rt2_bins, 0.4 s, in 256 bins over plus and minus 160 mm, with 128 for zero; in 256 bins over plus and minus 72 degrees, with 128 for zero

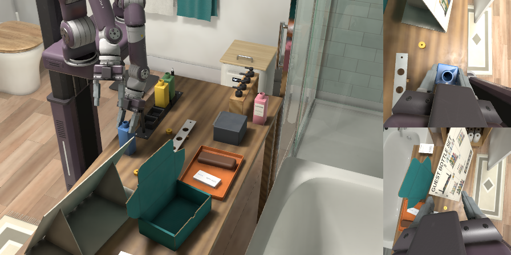R 312 -399 1191, 17 -52 -84, -95 -30 0, 69. L 256 -220 947, -7 -50 -86, -99 14 0, 48. Base. Camera 1095 -1588 2145, -30 74 -60, 93 38 0

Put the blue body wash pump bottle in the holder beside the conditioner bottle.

0 128 128 128 128 128 128 68 128 129 189 128 128 131 162 128 128 128
